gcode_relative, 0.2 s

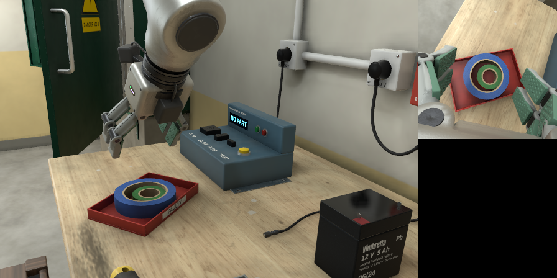R 548 277 141, -9 59 -81, 99 16 0, 90. Camera 390 -306 336, 42 85 -31, 90 -44 1

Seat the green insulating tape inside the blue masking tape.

M2
